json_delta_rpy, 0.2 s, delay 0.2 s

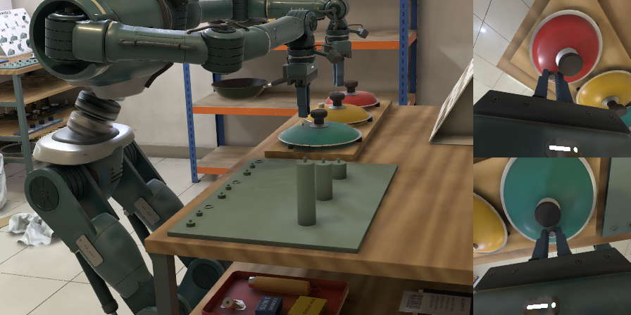R 425 159 91, 1 0 -100, 2 -100 0, 15. L 419 555 91, 1 -1 -100, 50 -86 1, 15. Base. Camera 883 -1448 461, -36 89 -28, 93 35 -6

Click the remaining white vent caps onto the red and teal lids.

{"right": {"position": {"x": -2.6, "y": -1.2, "z": -5.8}, "grip": 0.00}, "left": {"position": {"x": -2.5, "y": -2.6, "z": -5.7}, "rotation": {"roll": 0.0, "pitch": -0.2, "yaw": 0.6}, "grip": 0.00}}
